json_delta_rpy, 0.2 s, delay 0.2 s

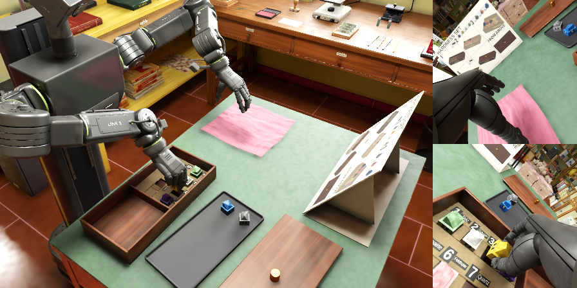R 475 -35 872, 0 0 -100, 100 1 0, 12, tips 13 22 105, 12 55 105, 6 38 53, -8 36 47, -18 35 43. L 461 260 970, 0 0 -100, -100 0 0, 81, tips 13 10 103, 18 -89 104, 3 -90 105, -11 -90 102, -24 -88 86. Base. Camera 984 -570 1630, -44 63 -64, 82 57 0

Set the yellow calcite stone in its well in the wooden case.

{"right": {"position": {"x": -0.6, "y": -0.6, "z": -4.5}, "grip": 0.00}}
